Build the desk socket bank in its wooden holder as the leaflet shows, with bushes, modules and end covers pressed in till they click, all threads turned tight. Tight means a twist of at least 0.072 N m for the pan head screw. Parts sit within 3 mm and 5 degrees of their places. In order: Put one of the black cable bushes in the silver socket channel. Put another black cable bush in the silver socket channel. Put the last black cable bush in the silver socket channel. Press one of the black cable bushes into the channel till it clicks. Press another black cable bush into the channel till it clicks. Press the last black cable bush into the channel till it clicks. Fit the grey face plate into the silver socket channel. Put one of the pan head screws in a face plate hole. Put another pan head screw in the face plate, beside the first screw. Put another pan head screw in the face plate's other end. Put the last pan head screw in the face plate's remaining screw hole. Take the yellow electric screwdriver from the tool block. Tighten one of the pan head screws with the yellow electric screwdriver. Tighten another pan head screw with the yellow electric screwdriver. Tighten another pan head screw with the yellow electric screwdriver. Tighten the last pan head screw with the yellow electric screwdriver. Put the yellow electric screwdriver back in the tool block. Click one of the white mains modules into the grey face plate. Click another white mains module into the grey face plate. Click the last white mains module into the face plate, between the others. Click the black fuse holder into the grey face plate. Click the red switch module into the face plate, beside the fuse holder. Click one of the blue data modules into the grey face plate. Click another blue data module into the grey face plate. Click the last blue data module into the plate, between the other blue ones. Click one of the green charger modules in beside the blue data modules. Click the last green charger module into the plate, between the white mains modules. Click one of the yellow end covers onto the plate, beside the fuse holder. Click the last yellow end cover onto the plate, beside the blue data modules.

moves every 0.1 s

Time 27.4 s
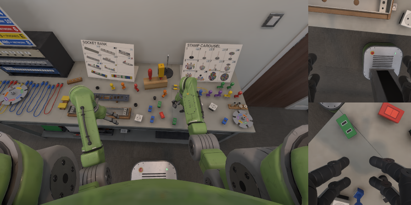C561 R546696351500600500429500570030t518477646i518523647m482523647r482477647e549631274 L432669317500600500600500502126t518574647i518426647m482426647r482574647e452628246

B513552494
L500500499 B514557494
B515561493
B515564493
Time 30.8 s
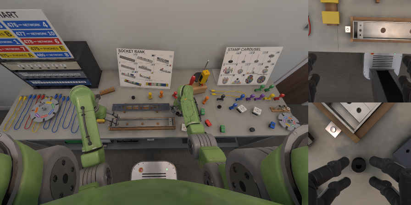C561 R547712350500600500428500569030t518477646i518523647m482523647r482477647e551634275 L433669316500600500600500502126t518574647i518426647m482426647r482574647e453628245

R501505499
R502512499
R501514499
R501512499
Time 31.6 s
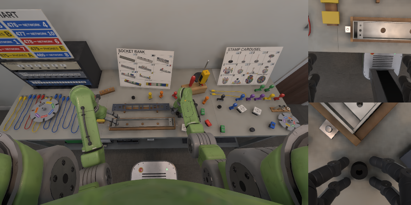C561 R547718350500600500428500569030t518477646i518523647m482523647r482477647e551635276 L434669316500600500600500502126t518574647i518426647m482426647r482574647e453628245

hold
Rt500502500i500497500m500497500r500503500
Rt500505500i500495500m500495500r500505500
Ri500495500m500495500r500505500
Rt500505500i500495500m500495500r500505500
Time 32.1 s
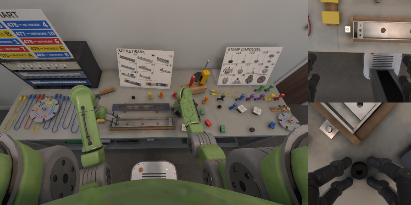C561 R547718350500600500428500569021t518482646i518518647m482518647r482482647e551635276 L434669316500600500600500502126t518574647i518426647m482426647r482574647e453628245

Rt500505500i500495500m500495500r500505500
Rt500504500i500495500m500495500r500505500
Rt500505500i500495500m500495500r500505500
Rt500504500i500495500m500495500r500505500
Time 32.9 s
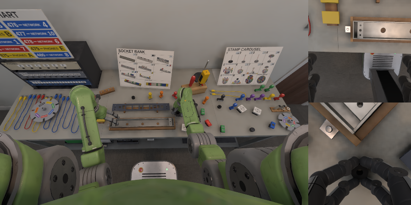C561 R547718350500600500428500569000t519493647i518508647m482508648r482493647e551635276 L434669316500600500600500502126t518574647i518426647m482426647r482574647e453628245

R500481499t500503498i500495497m500494497r500505497
R499461499t500508496i500488494m500488494r500512494
R494446497500497500500t500510495i500485493m500485493r500516493
R485442493499493500500
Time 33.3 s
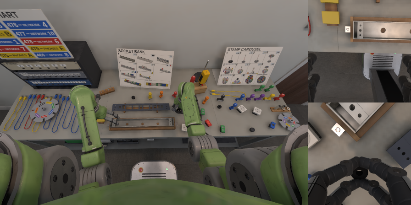C561 R546702350500600501426500567000t519496645i518504645m482503645r482497645e551633273 L433669316500600500600500502126t518574647i518426647m482426647r482574647e453628245

R466456486499486500500
R448474480499481500500r500511495
R438489477499478500500t499507497
R434494476499477501500
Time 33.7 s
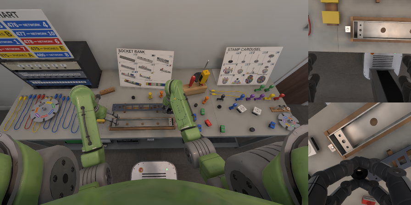C561 R525692342501600501410500544000t519496645i518503645m482503645r482497646e547632268 L434669316500600500600500502126t518574647i518426647m482426647r482574647e453628245

R434499475499477501500
R435503475499478501500
R438512476500478501500
R445520478500479501500e483500502
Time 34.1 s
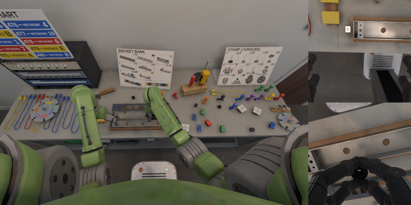C561 R499695333501600500401501514000t519496645i518503645m482503645r482497646e540632267 L434669316500600500600500502126t518574647i518426647m482426647r482574647e454628245

R460529484500481501500e486500503
R476531490500485501500
R490522494500492501500
hold
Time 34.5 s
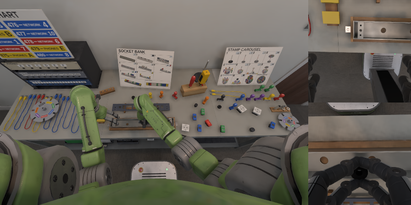C561 R490705329501600500400501497000t519496645i518503645m482503645r482497646e536632268 L434669316500600500600500502126t518574647i518426647m482426647r482574647e454628245

R501501499
R502500499500500501500
R500501499t499505498i500491496m500491496r500509496
R494506500t499504498i500493497m500493497r500507496
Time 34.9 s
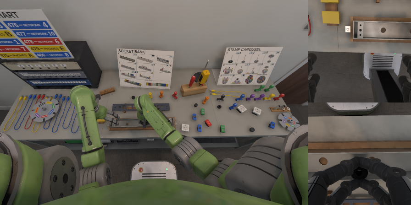C561 R489706329500600500400500497000t519496646i518504645m482503645r482497646e536633268 L434669316500600500600500502126t518574647i518426647m482426647r482574647e454628245

R488512501i500492497r500508496
R485516501t499505498
R485516501t499506498i500490496m500491496r500509496
R490514500t499507497i500489495m500490495r500511495
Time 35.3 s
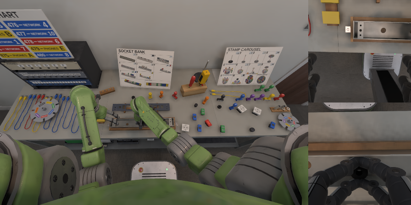C561 R483712330500600500400500497000t519496646i518503646m482503646r482497646e532632272 L434669316500600500600500502126t518574647i518426647m482426647r482574647e454628245

R495512499t499508496i500488494m500489494r500512494
R499510499
R501508499
R501505499
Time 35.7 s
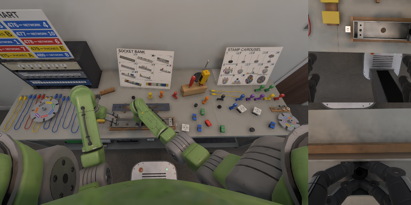C561 R483716330500600500400500497000t519496646i518503646m482503645r482497646e530633273 L434669316500600500600500502126t518574647i518426647m482426647r482574647e454628245

hold
hold
Rt500497499i500504501m500502500r500498500
Ri500502500r500499500
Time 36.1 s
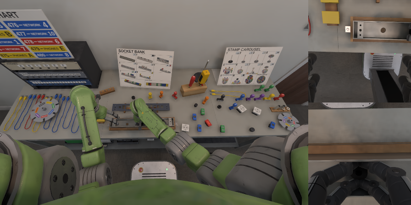C561 R482717330500600500400500497000t519494645i518504646m482503645r482496646e530633273 L434669317500600500600500502126t518574647i518426647m482426647r482574647e454628245

Rt500497499i500503500
Rt499496500m500503500
Rt499496500i500503500
Rt499496500
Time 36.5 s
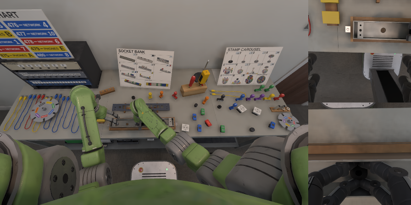C561 R482717330500600500400500497000t519490645i518505645m482505644r482495645e530633273 L434669316500600500600500502126t518574647i518426647m482426647r482574647e454628245

R501500499t500496499i500503500
hold
Rt501492502i500506502m500497499
Rt500491502
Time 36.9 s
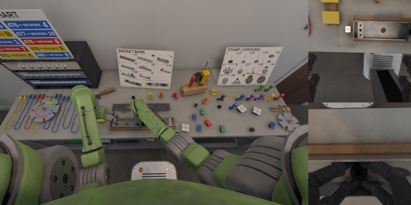C561 R483717330500600500400500497009t519483645i518508645m482507645r482494646e530633273 L434669316500600500600500502126t518574647i518426647m482426647r482574647e454628245

Rt500491502i500506502
Rt500493501i500506502m500496499r500501500
Rt500494501i500506502
Ri500506502
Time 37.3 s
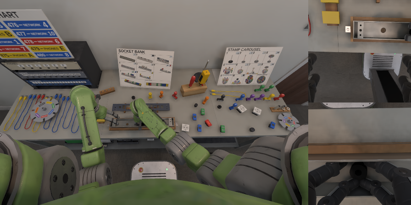C561 R483717330500600500400500497025t519474647i518515648m482506645r482493647e530633273 L434669316500600500600500502126t518574647i518426647m482426647r482574647e454628245

Rt500500499i500501500m500498499r500501499 L504500509500503500500t500494500i500506500m500506500r500494500
Rt500503500i500497499m500501500r500501500 L510501526500509500500t500489500i500511500m500511500r500489500
Rt500502500i500497499r500499500 L517502543500514500500t500489500i500512500m500512500r500488500
Rt500499500i500499499m500502500r500498500 L522502555500518500500t500491500i500511500m500511500r500489500
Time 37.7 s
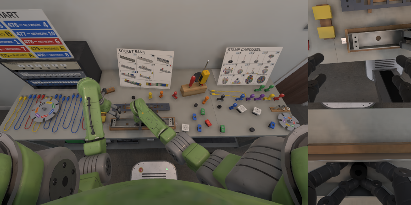C561 R483717330500600500400500497023t519476647i518514647m482507645r482493646e530633273 L438670329500600499599500487108t518562647i518438647m482438647r482562647e452628254

R501499499t500497500i500501500m500502500r500497500 L525503561501520500500t500494500i500511500m500511500r500489500
R501498499t500497500i500503500m500503500r500496500 L527503562501521500500t500495500i500511500m500511500r500489500
R501494499t500492500i500514499m500516500r500485500 L527502563502521500500t500495500i500511500m500511500r500489500
R501488499t500490500i500520499m500525500r500474499 L527502562502521499500t500493500i500511500m500511500r500489500
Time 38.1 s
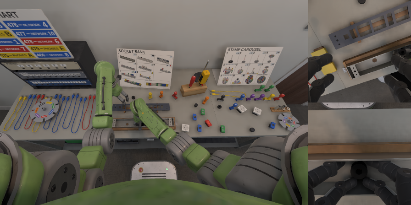C561 R483715329500600500400500497037t519469647i518521646m482517645r482484646e531633272 L449672355500600499591500459087t518555647i518452647m482452647r482548647e452625277

R501478499i500519499m500520501r500473499 L527502562502521499500t500492500i500511500m500511500r500489500
R500467499t500498500m500509501r500480499 L526502562502521500500t500491500i500512500m500512500r500488500
R506458501500502500500t500502500i500501500r500497500 L523501557502519500500t500491500i500512500m500512500r500488500
R516452503500506500500t500504500i500496500r500505501 L519501546502515500500t500491500i500512500m500512500r500488500
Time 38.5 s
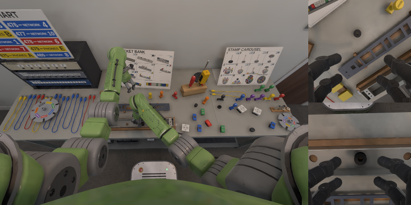C561 R484701330499600501400499499053t519465647i518535646m482531646r482464646e533632270 L459673379500600498576498435062t518543647i518466647m482466647r482534647e456615301

R531453506499510500500t500504500i500495501r500507501 L513500530503511500500t500492500i500512500m500512500r500488500
R545461508499513499500t500504500 L507499513t500489500i500506500m500506500r500494500
R553469510499515499500 Lt500488500i500506500m500506500r500494500
R556472511499516499500i500499500r500501500 Lt500488500
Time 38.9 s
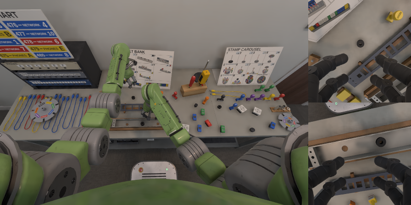C561 R502686334499600500402499518045t519470647i518531647m482530646r482469646e540630266 L461674385500600500571500430039t518530647i518475647m482475647r482525647e457610308

R556473512499515499500 Lt500495499i500510498m500510498r500490498
R556473513500515499500 Lt500484494i500526490m500526490r500474490
R556473513500515499500 Lt500495499i500505499m500505499r500495499
R555474512499515499500 Lt500501501i500491502m500491502r500509502
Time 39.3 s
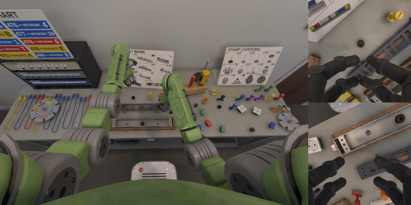C561 R525674339499600500408499539045t519470647i518530647m482530646r482470646e546627265 L461674385500600500572500430013t518519645i518489643m482489643r482511643e457611308

R550476510499514499500e509486507 Li500485505m500485505r500515505e500500501
R541480508500511499500e508486507 Lr500509502e500501501
R528487505500507499500
R513494502500504499500
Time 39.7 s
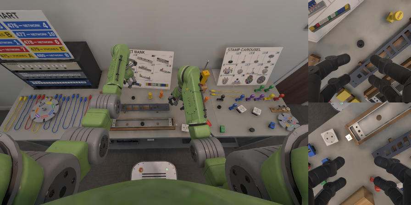C561 R540668342499600500414499551045t519470647i518530647m482530646r482470646e549623267 L461674385500600500572500430030t518523646i518478647m482477647r482523647e457612308

hold
R500499499
hold
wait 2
L500498498
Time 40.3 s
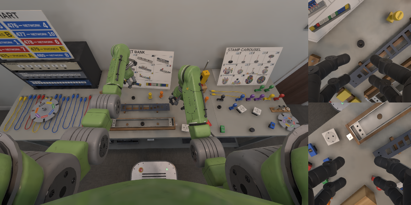C561 R540668342499600500414499552045t519470647i518530647m482530646r482470646e550623267 L461674385500600500572500430030t518523646i518477647m482477647r482523647e457612308

hold
L500499498
hold
hold
Re500500502 Le500500503
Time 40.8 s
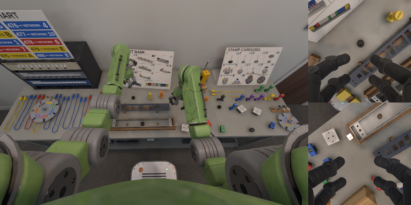C561 R540668342499600500414499552045t519470647i518530647m482530646r482470646e550623267 L461674385500600500572500430030t518523646i518477647m482477647r482523647e457612307

R500503498e500504502 L500503499e500503502
R500511498e500511502 L500510499e500509502
R500519499e500517501 L500518498e500514502
R500521499e500519502 L500521498e500516502
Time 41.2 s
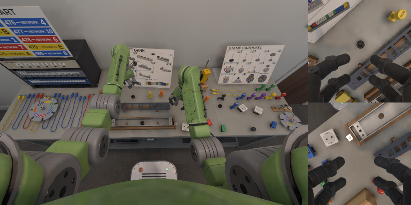C561 R540669342499600500414500552045t519470647i518530647m482530646r482470646e550622267 L461675385500600500572500430030t518523646i518477647m482477647r482523647e457611308

R500519499e500518502 L500520499e500516502
R500516499e500517502 L500516499e500516502
R500517499e500517502 L500516499e500517502
R500517499e500518502 L500516498e500517502
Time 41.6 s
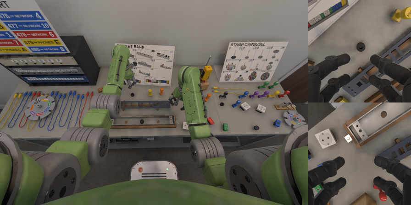C561 R540669342499600500414500552045t519470647i518530647m482530646r482470646e550622267 L461675385500600500572500430030t518523646i518477647m482477647r482523647e457611308

R500517498e500518502 L500517498e500517502
R500516499e500518502 L500517499e500516502
R500517499e500517502 L500517499e500517502
R500517499e500517502 L500516499e500517502
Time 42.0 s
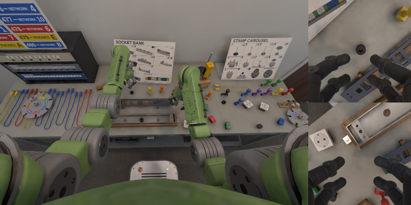C561 R540669342499600500414499552045t519470647i518530647m482530646r482470646e550622267 L461675385500600500572500430030t518523646i518477647m482477647r482523647e457611308

R500517499e500517502 L500516499e500517502
R500512499e500516503 L500512498e500516502
R500505499e500509503 Le500510502
L500500499
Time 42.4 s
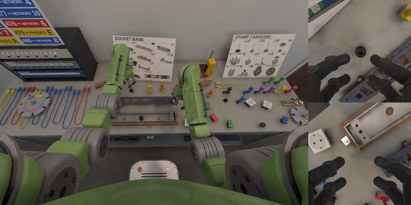C561 R540667342499600500414499552045t519470647i518530647m482530646r482470646e550622267 L461674385500600500572500430030t518523646i518477647m482477647r482523647e457612307

hold
hold
hold
L501514498
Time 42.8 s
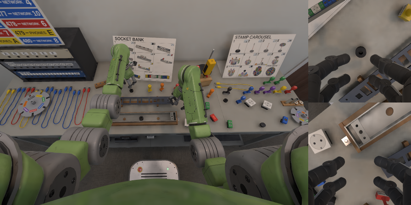C561 R540668342499600500414499552045t519470647i518530647m482530646r482470646e550623267 L461674385500600501572500430030t518523646i518477647m482477647r482523647e457612308

L503528498
L503534498499500500500
L501530499
L500519499
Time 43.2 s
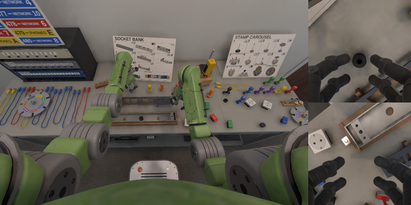C561 R540668342499600500414499552045t519470647i518530647m482530646r482470646e550623267 L461688385500600499572499430030t518523646i518477647m482477647r482523647e457612309

hold
hold
hold
L500505498
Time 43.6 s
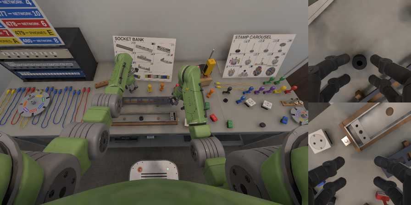C561 R540668342499600500414499552045t519470647i518530647m482530646r482470646e550623267 L462688385500600499572500430030t518523646i518477647m482477647r482523647e457613309

L500511498501500500500
L500514498
L500511499
L500506499
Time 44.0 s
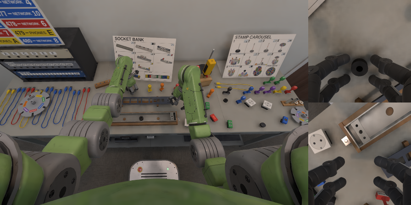C561 R540668342499600500414499552045t519470647i518530647m482530646r482470646e550623267 L461694385500600500572500430030t518523646i518477647m482477647r482523647e457613309

hold
hold
hold
Lt500498500i500503500m500503500r500497500
L500499499t500496500i500506500m500506500r500495500
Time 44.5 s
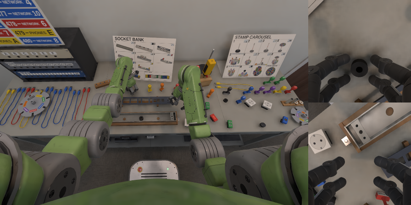C561 R540668342499600500414499552045t519470647i518530647m482530646r482470646e550623267 L462694385500600500572500430029t518523646i518478647m482478647r482523647e457613310

hold
Lt500496500i500506500m500506500r500495500
Lt500496500i500506500m500506500r500495500
Lt500496500i500506500m500506500r500495500
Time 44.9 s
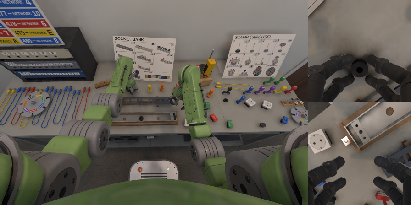C561 R540668342499600500414499552045t519470647i518530647m482530646r482470646e550623267 L462694385500600500572500430017t518517646i518485647m482485647r482516647e457613310

Lt500496501i500506500m500506500r500495500
Lt500496501i500506500m500506500r500495500
Lt500495500i500506500m500506500r500495500
Lt500494500i500506500m500506500r500495500
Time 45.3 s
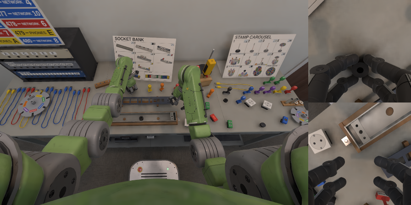C561 R540668342499600500414499552045t519470647i518530647m482530646r482470646e550623267 L462694385500600500572500430005t518512647i518492647m482492647r482511647e457613310

Lt500494500r500494500
Lt500499500m500501499r500493499
Lt500496498i500507497m500506497r500494497
Lt500492497i500512495m500511495r500489495
